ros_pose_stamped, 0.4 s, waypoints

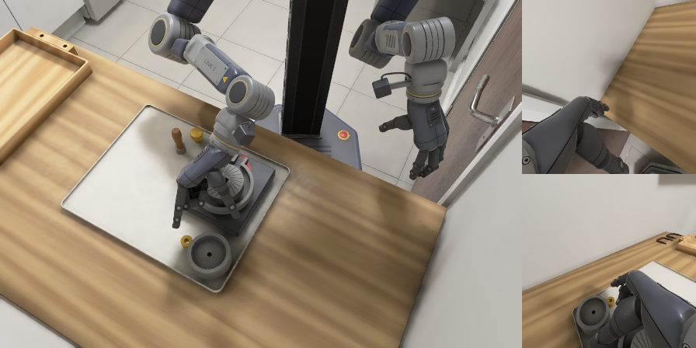R 638 -264 102, 63 13 -76, 20 -98 0, 68, tips 15 -10 124, 15 103 125, 6 44 74, -10 40 66, -22 39 59. L 488 121 113, -16 -18 -97, -82 -52 23, 96, tips 15 11 123, 21 -104 125, 4 -104 126, -13 -105 122, -28 -103 103. Base. Camera 965 -159 834, -50 0 -87, -1 100 1
right_pose: {position: {x: 0.6379, y: -0.2640, z: 0.1021}, orientation: {x: -0.934, y: -0.096, z: -0.342, w: 0.033}}
right_gripper: {position: 0.0684}
right_thumb: {thumb_x: 0.0152, thumb_y: -0.0100, thumb_z: 0.1237}
right_index: {index_x: 0.0150, index_y: 0.1030, index_z: 0.1246}
right_middle: {middle_x: 0.0062, middle_y: 0.0437, middle_z: 0.0740}
right_ring: {ring_x: -0.0098, ring_y: 0.0400, ring_z: 0.0658}
right_little: {little_x: -0.0216, little_y: 0.0394, little_z: 0.0592}
left_pose: {position: {x: 0.4885, y: 0.1211, z: 0.1133}, orientation: {x: 0.872, y: -0.475, z: -0.026, w: 0.116}}
left_gripper: {position: 0.0960}
left_thumb: {thumb_x: 0.0151, thumb_y: 0.0106, thumb_z: 0.1232}
left_index: {index_x: 0.0213, index_y: -0.1039, index_z: 0.1248}
left_middle: {middle_x: 0.0041, middle_y: -0.1040, middle_z: 0.1257}
left_ring: {ring_x: -0.0126, ring_y: -0.1046, ring_z: 0.1220}
left_little: {little_x: -0.0282, little_y: -0.1031, little_z: 0.1029}
base: {forward: 0.0000, left: 0.0000, turn_left: 0.000}

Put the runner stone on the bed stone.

right_pose: {position: {x: 0.6812, y: -0.2601, z: 0.0421}, orientation: {x: -0.940, y: -0.036, z: -0.340, w: 0.015}}
right_gripper: {position: 0.0686}
right_thumb: {thumb_x: 0.0152, thumb_y: -0.0106, thumb_z: 0.1235}
right_index: {index_x: 0.0150, index_y: 0.1036, index_z: 0.1244}
right_middle: {middle_x: 0.0062, middle_y: 0.0434, middle_z: 0.0740}
right_ring: {ring_x: -0.0099, ring_y: 0.0408, ring_z: 0.0659}
right_little: {little_x: -0.0213, little_y: 0.0394, little_z: 0.0590}
left_pose: {position: {x: 0.4883, y: 0.1212, z: 0.1134}, orientation: {x: 0.872, y: -0.475, z: -0.026, w: 0.117}}
left_thumb: {thumb_x: 0.0150, thumb_y: 0.0100, thumb_z: 0.1241}
left_index: {index_x: 0.0213, index_y: -0.1038, index_z: 0.1252}
left_middle: {middle_x: 0.0041, middle_y: -0.1038, middle_z: 0.1257}
left_ring: {ring_x: -0.0127, ring_y: -0.1044, ring_z: 0.1220}
left_little: {little_x: -0.0282, little_y: -0.1034, little_z: 0.1032}
